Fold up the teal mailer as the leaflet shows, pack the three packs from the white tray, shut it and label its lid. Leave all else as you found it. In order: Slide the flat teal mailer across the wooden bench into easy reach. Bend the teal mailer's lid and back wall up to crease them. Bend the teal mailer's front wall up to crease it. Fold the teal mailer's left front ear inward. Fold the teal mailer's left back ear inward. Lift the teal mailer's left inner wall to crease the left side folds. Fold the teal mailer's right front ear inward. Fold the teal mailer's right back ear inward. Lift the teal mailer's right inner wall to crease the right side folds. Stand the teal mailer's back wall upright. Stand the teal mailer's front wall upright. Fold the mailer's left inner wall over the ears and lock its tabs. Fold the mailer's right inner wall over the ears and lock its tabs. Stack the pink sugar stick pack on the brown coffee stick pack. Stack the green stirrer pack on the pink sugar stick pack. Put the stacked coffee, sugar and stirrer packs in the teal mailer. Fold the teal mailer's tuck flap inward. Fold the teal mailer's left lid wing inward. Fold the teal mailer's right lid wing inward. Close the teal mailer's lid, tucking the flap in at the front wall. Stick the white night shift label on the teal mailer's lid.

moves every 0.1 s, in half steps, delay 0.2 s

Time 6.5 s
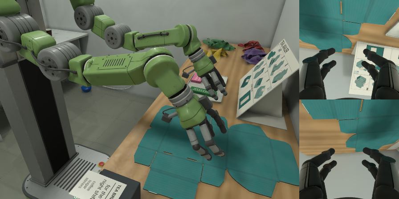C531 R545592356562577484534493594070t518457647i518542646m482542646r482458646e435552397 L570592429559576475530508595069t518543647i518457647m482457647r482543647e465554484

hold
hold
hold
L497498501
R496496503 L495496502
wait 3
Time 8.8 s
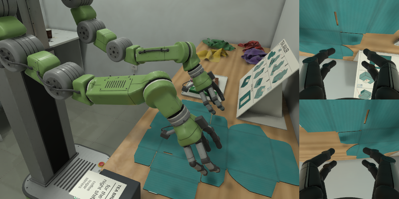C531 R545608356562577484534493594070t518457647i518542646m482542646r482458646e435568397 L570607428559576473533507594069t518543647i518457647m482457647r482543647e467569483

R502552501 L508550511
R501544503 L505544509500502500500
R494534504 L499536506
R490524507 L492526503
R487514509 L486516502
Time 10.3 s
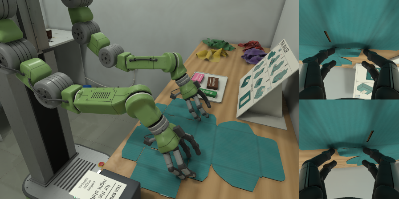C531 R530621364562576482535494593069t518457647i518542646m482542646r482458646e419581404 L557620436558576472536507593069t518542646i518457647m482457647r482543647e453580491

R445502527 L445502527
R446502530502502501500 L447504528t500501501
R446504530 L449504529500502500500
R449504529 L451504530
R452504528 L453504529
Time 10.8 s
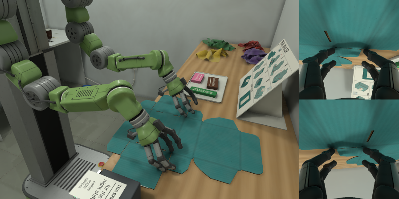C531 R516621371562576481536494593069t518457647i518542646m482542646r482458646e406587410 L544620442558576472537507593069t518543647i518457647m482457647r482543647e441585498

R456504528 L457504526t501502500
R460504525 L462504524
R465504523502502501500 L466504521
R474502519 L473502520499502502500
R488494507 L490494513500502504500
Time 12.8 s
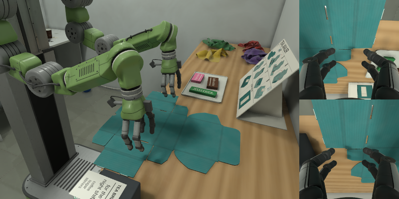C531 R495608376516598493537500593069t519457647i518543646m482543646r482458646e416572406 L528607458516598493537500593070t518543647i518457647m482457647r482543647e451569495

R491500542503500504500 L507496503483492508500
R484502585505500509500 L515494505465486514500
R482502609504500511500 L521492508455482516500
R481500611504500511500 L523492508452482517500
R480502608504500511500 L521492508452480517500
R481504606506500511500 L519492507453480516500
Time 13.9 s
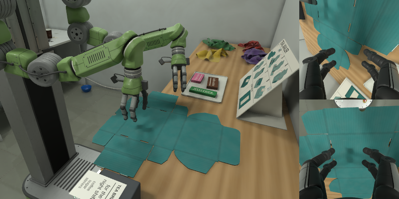C531 R487610420502600499537500593069t519457647i518543646m482543646r482457646e411568421 L536604459503576435505565576070t518543647i518457647m482457647r482543647e459569508

R497554507 L546512482451490492500
R498542499 L551518475451490486500
R499530497499500497500 L552522474453490482500
R496516498498500490500 L549526470455488488500
R491510500494500484500 L545530470459486494500
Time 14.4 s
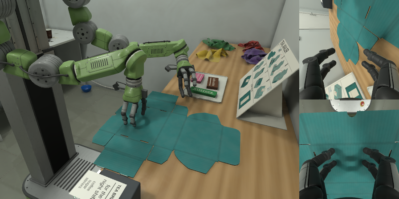C531 R486623424500600500537500593069t519457647i518543646m482543646r482457646e410571422 L547606455510545411501589545070t518543647i518457647m482457647r482543647e463573511

R491510500492500483500t499500500 L528520478477488498500
R491510500492500483500i500501501 L510508489492494498500
R491510500493500481500r500500501
R491510500492500483500 L496500494
R494510499494500489500 L498498475501500503500
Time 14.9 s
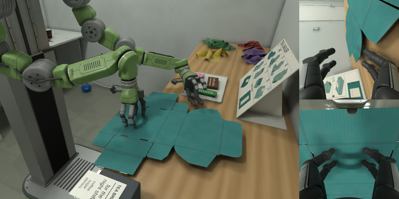C531 R486624424513599495537500593069t518457647i518542646m482542646r482457646e403576422 L556610450520518404503598519070t518543647i518457647m482457647r482543647e470575511

L501500456500498504500
Rr500499501e507528499 L500500447500498504500
Ri500502500 L499500445498498504500
Re509524500 L499498445498498504500
Re506522501 L500500449499496506500e502496486
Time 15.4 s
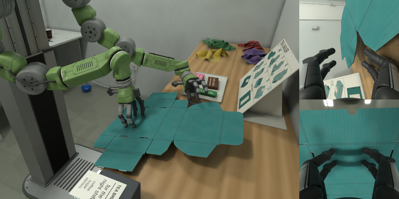C531 R486624424522597491537500593069t518457647i518542647m482543646r482457646e397579422 L557610442521518404501598518070t518543647i518457647m482457647r482543647e470575507

L500498467
Ri500502501
hold
Rr500498500
R498508499503500504500
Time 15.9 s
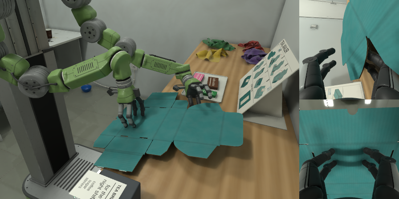C531 R486624424522597491537500593070t518457647i518543646m482543646r482458647e398582422 L557610432522518404497598518070t518543647i518457647m482457647r482543647e471574503

R499508497506500511500
R501504498509500519500r500498501 L498500499
R501490498510500525500
R502474496508500521500r500498501
R508472497499500497500i500500499
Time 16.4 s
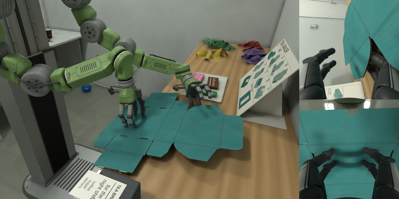C531 R486624424515599494537500593069t518457647i518543647m482543646r482457646e402580422 L557610432522518404497598518070t518543647i518457647m482457647r482543647e471574503

R513480500489500471500i500499499r500501500
R515490500484500459500
R518490500481500456500 Lt501499500
R521492499482500454500
R521492497482500454500
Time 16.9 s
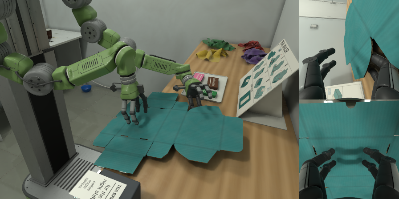C531 R490619424523597491537500593070t518457647i518543646m482543646r482456647e401580422 L557610432522518404497598518070t518543647i518457647m482457647r482543647e470574503

R521494497482500454500
R519494498483500457500
R516494499485500462500
R513496500487500467500 Lt499499500
R508512502491500476500
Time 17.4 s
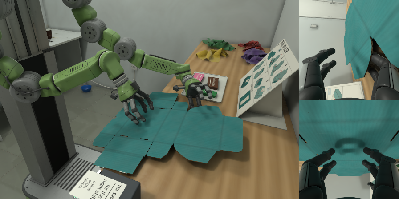C531 R497617423561575475537500593070t518457647i518543646m482543646r482456647e385589422 L557610432522518404497598518070t519543647i518457647m482457647r482543647e471574503

R504528502495498487500 L498496499501502498500
R500530500 L494488499502504492500
R499524497499500497500 L489478499502506486500
R497520496 L482468500506510478500t500499499
Rt501500500i500501501 L478460501508512473500
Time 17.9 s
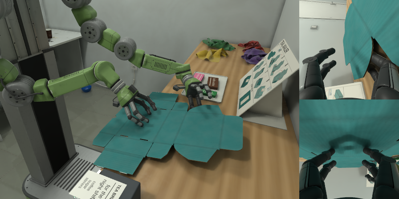C531 R499619423572564472537500593069t518457647i518542646m482543646r482456647e381591421 L557609432521518404499598518070t518543647i518457647m482457647r482543647e471574503

R497518496 L470456503509516467500
L463454505509518462500
L457454507508520460500t500497500
Rt502500500i500501502 L454456509508520460500t501496500
L450462512507520461500
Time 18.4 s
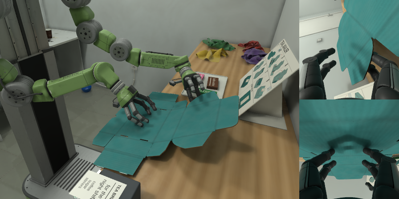C531 R499620423572563472537499593069t518457646i518542646m482543646r482456647e381591421 L548599433514520403532592523071t518545646i518457647m482457647r482543647e463577505

R497520496i500502502 L448466513507520461500t501495501
L445472514505520460500
Rt502501501 L444476516505522460500t500496501
L441484519503522461500
Ri500503501 L440488520503522461500t499497500
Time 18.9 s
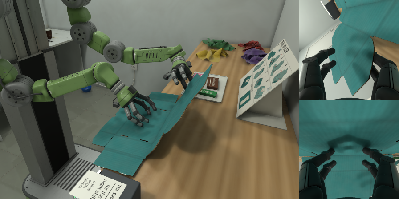C531 R499620423572563472536499593069t518457646i518542647m482543646r482456647e381591421 L535590436505522403566572520069t519543647i518457647m482457647r482543647e455580507

Ri500502501 L437494521503522461500
L437500521501522461500
L441506523501522461500
Rt501500500 L442512526501522461500t500498499
L442518526498522462500t500499499
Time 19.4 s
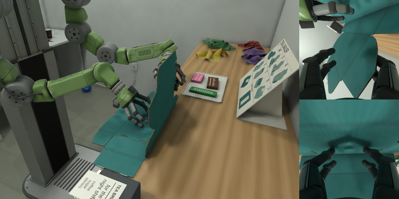C531 R499620423572563472537500593070t519457647i518543647m482543646r482456647e381591421 L519589442495525403590543506068t518542647i518457647m482457647r482543647e445584509

L442526524498522462500
Ri500501500 L446530526497522463500
L446534526497520468500
L451536524498514477500t501498500
L458534518499508488500
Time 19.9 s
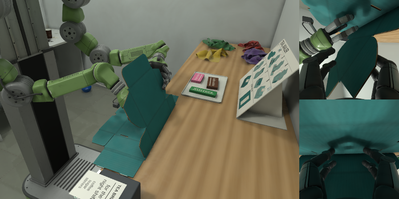C531 R499620423572563472537500593070t519457647i518543647m482543646r482456647e381591421 L505594448487527405599511489069t518543646i518457647m482457647r482543647e437587511

Rt500500499i500501500 L467530513
L479520508
L509494495
L541470484502498505500
Rt500500501 L559456481502490519500
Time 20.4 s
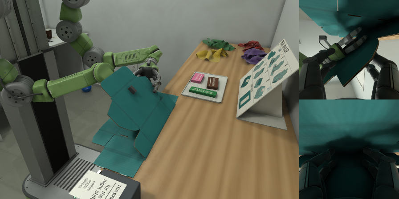C531 R499620423573563472537499593070t518457646i518543646m482543646r482456647e381591421 L496601452483527405598499483072t518546646i518457647m482457647r482543647e430589511

L564458486504482533500
L565464497504478539500
L568470510502478538500t500499501
L570478526501480536500
L568484538501482531500
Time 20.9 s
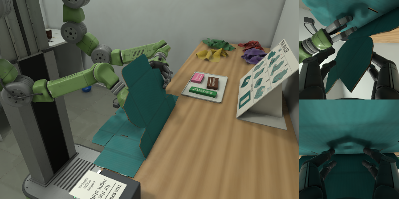C531 R499620423572563472537499593070t518457647i518543646m482543646r482456647e381591421 L511591450488526404597523494068t519542646i518457647m482457647r482543647e444585511

Rt501500500 L560490552502486525500t499500500
L549494556501490516500t500501500
L529498538t500502499
L511498514501498503500
hold
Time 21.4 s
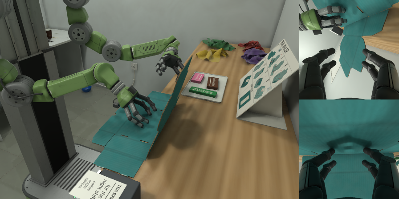C531 R500620423572563472537499593070t518457647i518543646m482543646r482456647e381591421 L526588460494524403590543505068t518541647i518457647m482457647r482543647e454580514

hold
Ri500500501
L498500499
Rt501500501
L499502497
hold
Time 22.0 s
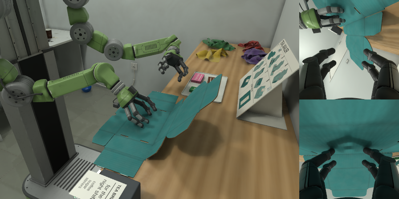C531 R500620423572563472537499593070t518457647i518543647m482543646r482456647e381591421 L528588462495525403589545506069t519543646i518457647m482457647r482543647e455580515

hold
hold
R497510496e500500500 L499496497e500492500
R497500496e500488500 L499484497e500480500
R497482496t501499499e500472500 L498468499e500468500
R496460498e500460500 L497454501e500460500
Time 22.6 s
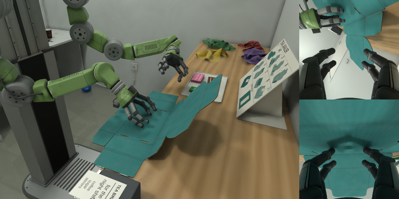C531 R499620423572564472537500593070t519458647i518544647m482543646r482456647e381590421 L528587462495525403589545506069t519543646i518457647m482457647r482543647e455578515

R496448500t500500499i500499499e502458501 L496448500e500458500
R496452500t499500500e502460501 L496452500e500458500
R496460498e502460501 L496458498e500460500
R498460499e502460501 L498458499e502460501
R498460499e502460501 L498460499e502460501
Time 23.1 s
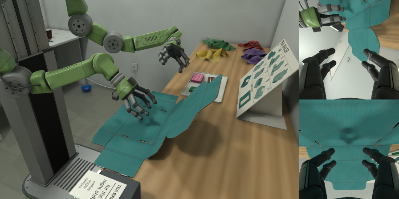C531 R499609423571564471537500593070t519457646i518542646m482543646r482456647e381580421 L528575462495525403589544507069t519543646i518457647m482457647r482543647e455567515

R498460499e502460501 L498462499e500460500
R498462499e500460500 L498462499e500460500
R498464499e500460500 L497462501e500462500
R498472499e500462500 L497470501e500464500
R496486498 Le500476500
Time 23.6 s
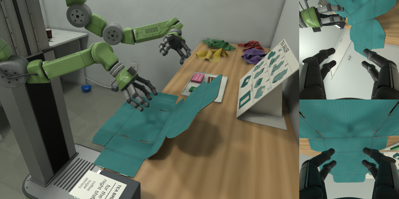C531 R499599423571564471537500593070t518457647i518542646m482543646r482456647e381569421 L528565462495525403589545506069t519543646i518457647m482457647r482543647e455557515

hold
hold
hold
L496496498
R498500499501500503500 L494500499502502496500
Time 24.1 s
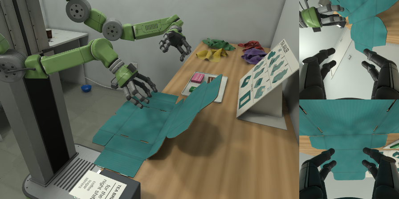C531 R499597423571564471537500593070t518457647i518542646m482543646r482456647e381566421 L528564462495525403589545506069t519543646i518457647m482457647r482543647e455554515

R502510492509500519500 L482518505514510489500
R506522483515500538500 L469536510529520480500
R508526477520500547500 L464546512538526476500
R508528477521500550500 L464548512539528474500
R508528477519500549500 L461548513538528476500
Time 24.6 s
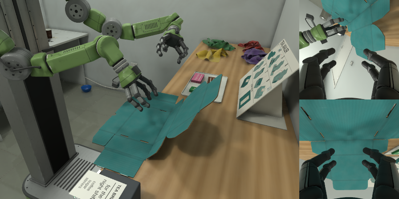C531 R500601421559577476537500593070t518457647i518542646m482543646r482456647e386565422 L524569464489538408594535503069t519543646i518457647m482457647r482543647e454554515

R508528479519500549500 L459546512538528476500
R508528479519500549500 L457546511540528475500
R508528477520500547500 L460546510540528475500
R513534477518500542500 L460546510538528476500
R516542481513500533500 L460548510538528476500
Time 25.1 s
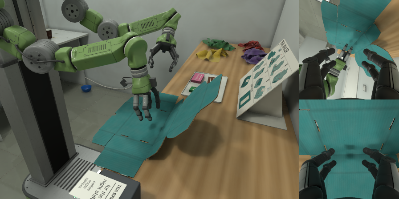C531 R502611415515599494537500593070t518457647i518542646m482543646r482456647e415555420 L513584468481573435598512486069t519543646i518457647m482457647r482543647e449555511

R516546485507500519500 L458550509538528476500e458514485
R513546491e527490495 L453550502538526476500e447516486
R509538495 L434552480535518472500
R504530497 L416552454530508468500
R501514498 L406550436526502468500
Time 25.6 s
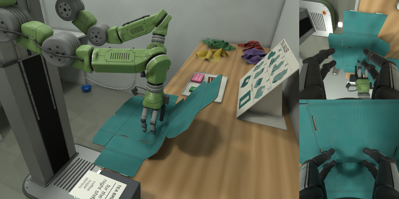C531 R505622412499600500537500593070t518457647i518542646m482543646r482456647e429549417 L503597470487592464594500467069t519543646i518457647m482457647r482543647e440558508

Rr500501500e496512500 L407548430523498469500
L410552427520496467500
L416558430516496466500
Ri500501501 L432578451505496460500
R496508500 L460588472495498458500
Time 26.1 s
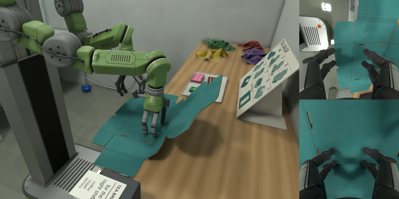C531 R506623412500600500537500593070t518457647i518543646m482543646r482457646e430550417 L480611453516598486591480465070t519543646i518457647m482457647r482543647e417568512

Rm500500501 L496554485491500472500
L525506485
L530468488
L521452492501500503500
L525446490503500508500
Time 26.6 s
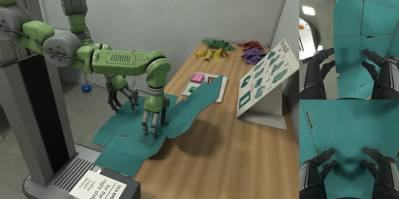C531 R506623412500600500537500593070t518457647i518542647m482543647r482456646e430550417 L477623446538591485585459466070t519543646i518456647m482456647r482543647e411570521

Rr500502500 L534448485505500513500
Rr500501500 L544456481508498517500i500505500m500505500
Rt500501500m500500499r500499500 L553464476508498517500i500507500m500507500
Rr500499500 L558476474508500517500i500508500m500508500
L560488475507500519500i500508500m500508500
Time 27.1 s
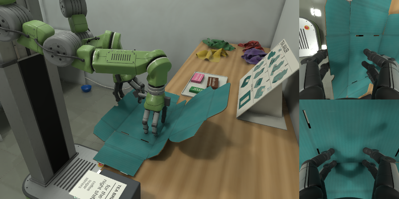C531 R507622412500600501537499593070t518457646i518543646m482543647r482458647e431549417 L486611443528596489589471465074t519543646i518453646m482453646r482543647e421569507

Ri500501501 L558500476506500516500i500509500m500509500
Ri500501501 L552508478506498516500i500509500m500510500
L543514483505498513500i500508500m500510500
L535516486504498511500i500507500
Rr500501500 L526520488503500508500r500507501
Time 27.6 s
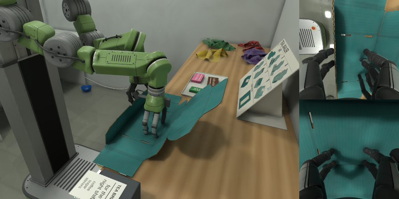C531 R507623411500600500538500593070t518457646i518543647m482543646r482456646e431550417 L499612438513599495592486464069t519543646i518457647m482456646r482537646e436565494

L516518490m500508500r500512501
L487496500498502495500i500503500r500513501
Ri500500499 L455472516495500487500i500501500m500505500r500510500
Rr500501501 L441464532494496484500i500499500m500502500
L444468544494490489500i500496500
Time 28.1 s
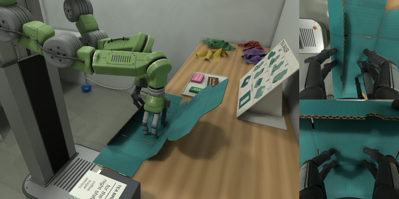C531 R507623411500600501537499593070t518457646i518544647m482543646r482457646e430550416 L500613438512599495592487464065t519543646i518462646m482462646r482547647e438564492

L467480562499480502500i500495500m500500501r500497500
L491486575502470514500m500499500r500495500
L506488582504466520500m500498500
L508488583504464520500m500497500
Ri500499500 L506488582504464520500m500497500
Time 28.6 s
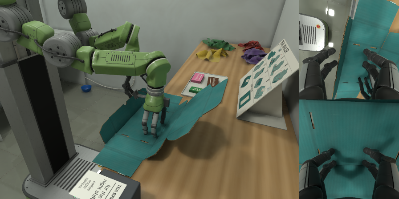C531 R506623412500600500537500593070t518457646i518544646m482543646r482457647e430550417 L491607452513599495597486481069t519543646i518458646m482461647r482545647e426566503

Rm500500501 L504488577505466518500m500497500r500499500
L501492549504478511500
Ri500499501r500502501
hold
hold
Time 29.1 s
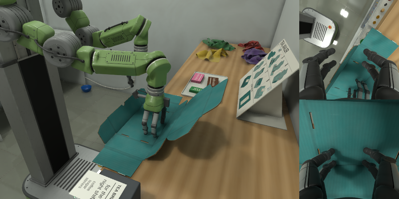C531 R506623412500600500537500593070t518457646i518543646m482543646r482456647e430550417 L492604470501600499600499506069t519543646i518457646m482457647r482543647e426562506

hold
R496496500t500497500i500502500m500503500r500499500 L493508510503480499500t500503500i500497500m500497500r500502500
R492484503t500491500i500509500m500510500r500493500 L485518522506458496500t500508500i500491500m500492500r500508500
R469482514500502500500t500490500i500510500m500512500r500489500 L487520527509448495500t500510500i500490500m500490500r500510500
R442490526500504500500m500508500r500491500 L493520530507448494500t500507500
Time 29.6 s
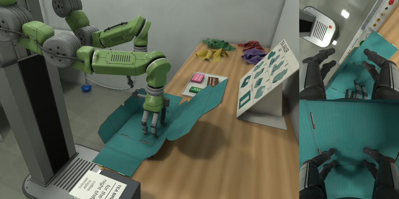C531 R506622412500600500537500593075t518454646i518545647m482546647r482455647e429550417 L491606472501600502598498520075t519546646i518454647m482455647r482545647e424562507

R427498532500504500500 L496520531507450494500r500504500
R428500531500504500500m500500499r500499499 L498520532507450494500e494506504
R428502531500504500500 L499520530507448494500e496508503
R436502528502504501500e438522509 L498520528507448494500
R459506516502504501500 L496520527509450495500
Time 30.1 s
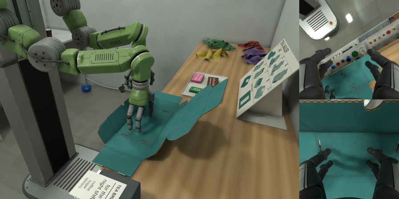C531 R491621418500600500540500592090t518447646i518553647m482553647r482447647e416555419 L490611479503600509581493559089t519553646i518447646m482447647r482553647e422563509

R486512507 L496522527508452497500
R497514501499500502500 L509528519506456496500
R499514502 L525532507504462495500
R499510502 L543512489497478496500
L551490471487492499500
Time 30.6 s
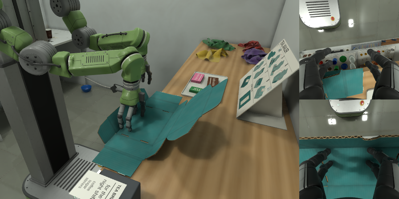C531 R484623421500600500542500591090t518447646i518553647m482553646r482447646e407558421 L491618486501599516548486587089t519553646i518447646m482447647r482553647e421564509

L553478458480498500500
Rr500501501 L545474450478500501500
L529478438482500500500
L514486432489500499500
R494508499i500501500 L511502430
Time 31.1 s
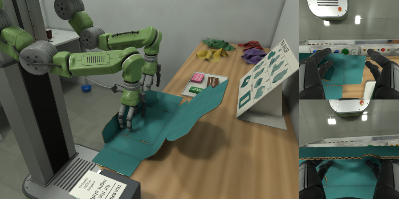C531 R485623422500600500542500591089t518447646i518553647m482553646r482446646e408558421 L504615474500600502542498591089t519553646i518447646m482448647r482553647e434562504

L512516433
L501518432i500495500
Ri500502500r500502501 L487514439i500495500
Rm500500501r500503501 L473512454
Ri500502500 L467512471i500496499
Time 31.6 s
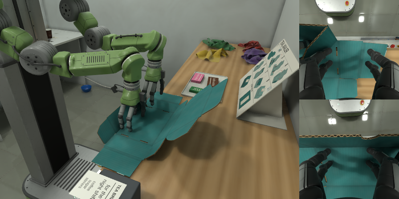C531 R485623421500600500542500591089t518447646i518552647m482553646r482446647e407558421 L506617458500600500542500591087t519553646i518449647m482447647r482553647e440560498

L470510484
Ri500502500 L478508494
Rr500503500 L507496514
Rm500499500 L531484532
L535478552
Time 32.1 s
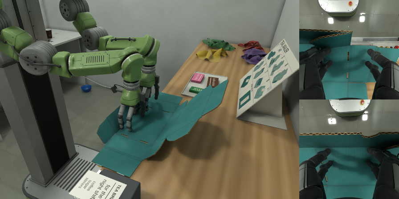C531 R485623421501600500542500591090t518447646i518553647m482554647r482447647e407558421 L501619453500600500542500591091t519553646i518446646m482447647r482553647e437561497

L522482566
L499480581
R496506500 L488478587500496500500i500501501
R496494500 L524484558502486501500i500502501
R501482498 L571496518502474501500
